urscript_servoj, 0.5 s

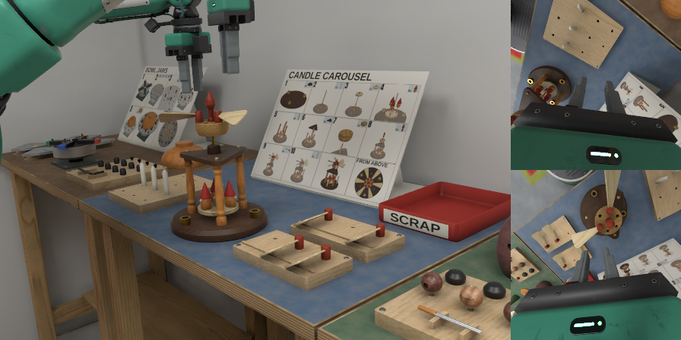R joints 126 22 -112 93 -56 83 82, 566 -64 307, -2 1 -100, 34 94 0, 22. L joints 108 37 -99 86 -76 93 -21, 652 209 251, 0 0 -100, 94 35 0, 32. Torso joints 658. Base. Camera -12 -865 362, 59 77 -24, 78 -62 -6
servoj([2.2007, 0.3895, -1.9543, 1.6300, -0.9796, 1.4459, 1.4299]) # right
rq_move(203) # right
servoj([1.8856, 0.6382, -1.7261, 1.4991, -1.3239, 1.6195, -0.3703]) # left
rq_move(182) # left
set_torso([0.658])
set_base([0.000, 0.000, 0.0000])

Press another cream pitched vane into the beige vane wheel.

servoj([2.0442, 0.5101, -2.0267, 1.5637, -1.1514, 1.3860, 1.0258]) # right
servoj([1.8862, 0.6386, -1.7261, 1.5003, -1.3239, 1.6200, -0.3695]) # left
set_base([0.000, 0.000, -0.0001])
